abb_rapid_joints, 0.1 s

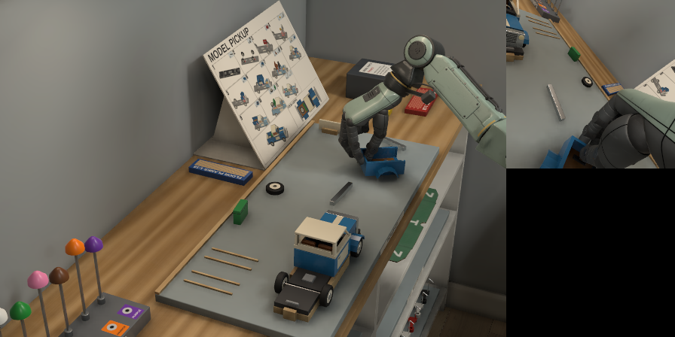R joints 20 6 110 31 -95 -52, 544 -47 63, 0 0 -100, 77 64 0, 0, tips 19 47 149, 31 63 150, 9 65 149, -13 50 70. Torso joints 683. Camera -189 1365 937, 51 -70 -50, -81 -59 -2
MoveAbsJ [20.2,6.5,109.6,31.5,-94.5,-51.6], vmax, fine, tool0;
g_MoveTo 0.0;
Set_thumb [19.4,47.2,148.6];
Set_index [30.5,63.4,150.5];
Set_middle [9.1,64.7,149.4];
Set_ring [-13.2,49.5,70.4];
Set_torso [683.0];

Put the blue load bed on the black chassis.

MoveAbsJ [19.2,4.7,114.7,27.6,-93.3,-42.2], vmax, fine, tool0;
Set_thumb [23.6,78.3,134.0];
Set_index [26.7,47.5,142.9];
Set_middle [6.6,51.3,141.8];
Set_ring [-13.2,50.4,68.3];
